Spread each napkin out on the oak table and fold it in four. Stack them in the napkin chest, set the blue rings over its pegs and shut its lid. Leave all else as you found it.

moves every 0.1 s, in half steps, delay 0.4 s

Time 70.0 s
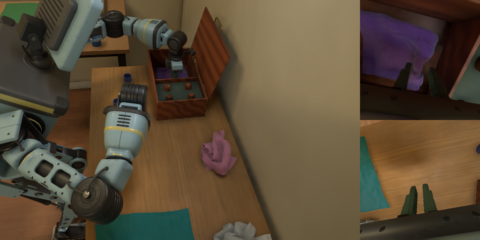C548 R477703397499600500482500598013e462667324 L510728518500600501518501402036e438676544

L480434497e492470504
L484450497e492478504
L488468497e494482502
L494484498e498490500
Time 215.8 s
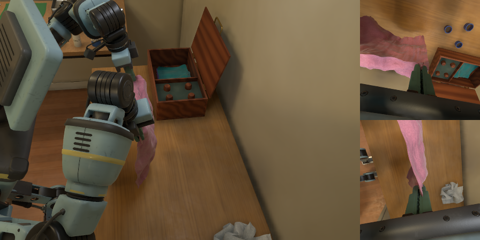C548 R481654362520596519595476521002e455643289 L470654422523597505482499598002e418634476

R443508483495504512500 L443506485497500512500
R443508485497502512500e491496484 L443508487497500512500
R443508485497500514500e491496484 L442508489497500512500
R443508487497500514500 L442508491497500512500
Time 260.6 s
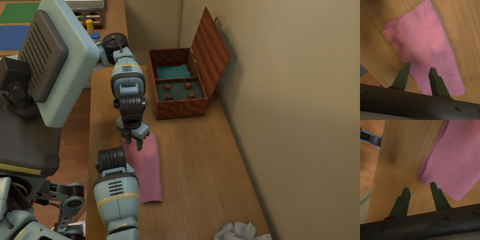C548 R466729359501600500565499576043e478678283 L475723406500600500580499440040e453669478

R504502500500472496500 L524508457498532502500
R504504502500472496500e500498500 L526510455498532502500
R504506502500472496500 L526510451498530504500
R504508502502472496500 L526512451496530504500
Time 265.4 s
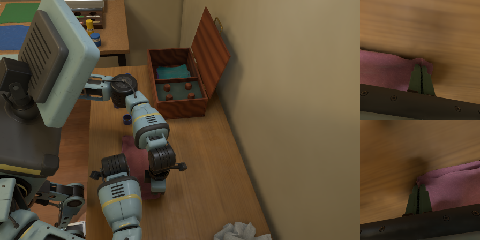C548 R470744365509600504492496600002e480687288 L495744372491600499508499400002e462684440

R500486508 L500486508e500484510
R499472514498500500500 L499474512
R497464518 L499466516498500500500
R497464520498500500500 L499464518496500500500
R497464524498500500500 L499468520
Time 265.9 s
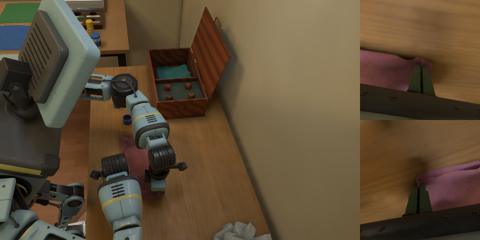C548 R470743366509600504492496600002e480686288 L495743373491600499508499400002e462683441

R497466526496500500500 L497468520498500500500
R497468526 L499468524498498500500
R497476522498500500500 L499476520498498500500
R499484516 L497486514498500500500
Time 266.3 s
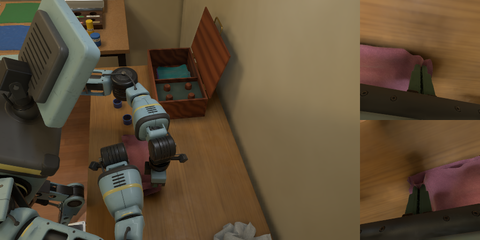C548 R469734371509600503492498600002e483682294 L494735377491600497508497400002e462679446

R500490510 L498492508
hold
hold
hold
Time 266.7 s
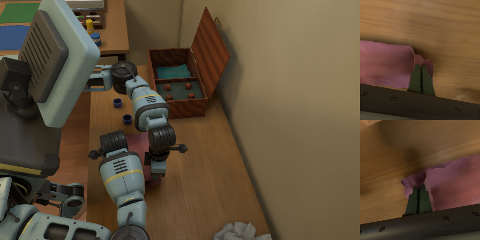C548 R469729376509600501492499600002e484678301 L494730381492600495508496400002e462677451

hold
hold
R500508490 L503508488
R503516480502500500500 L503514476502500500500
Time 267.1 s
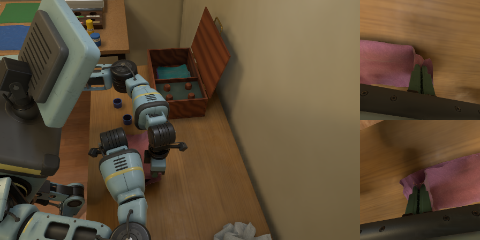C548 R469729376509600501492499600002e484678301 L494730382492600495508496400002e462677452

R503524472504500500500 L503522468504500500500
R503530468504500502500 L504530464506500500500e502506456
R501536472e490516463 L503538468
R499538478502500500500 L503538472502502500500
R501532486 L503532482
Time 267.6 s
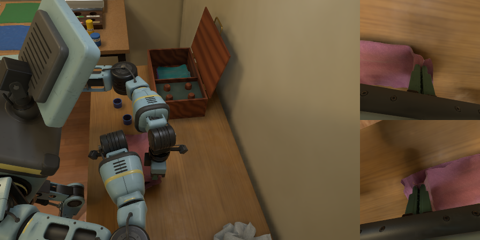C548 R469732373509600502492498600002e483680296 L494732378492600496508497400002e462678446

R498526490 L501524488
R500512496 L500512494
hold
R500500500
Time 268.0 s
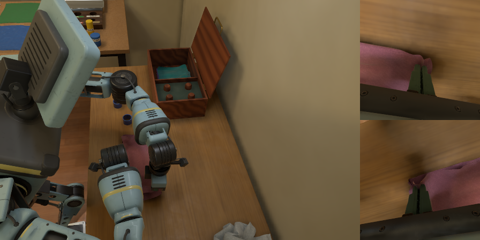C548 R470740367508600504492496600002e481684290 L495741371491600499507500400002e462681438

hold
R500498500
R498486498
R498476496
R498482496
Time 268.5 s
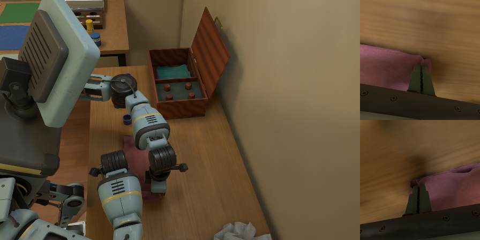C548 R469742366508600504492496600002e481685289 L495742370491600499507499400002e462682438

hold
hold
hold
R498500496502500500540
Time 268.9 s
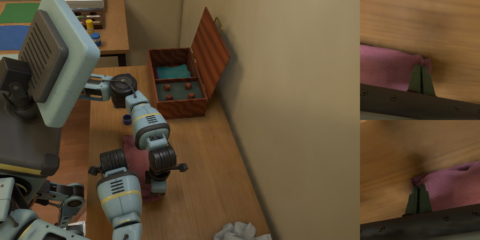C548 R469738366509600504492496600002e480683288 L495742370491600499507499400002e462682438

R496500490504500500500
R497500488504500500500
R498500490504500502500
R500500494
hold
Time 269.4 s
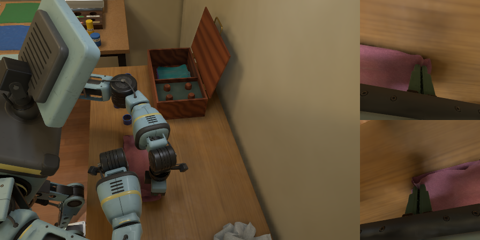C548 R469738365509599505492495600014e480684286 L495742370491600499507499400002e462682438

hold
R500514500
R500526500
R502530500
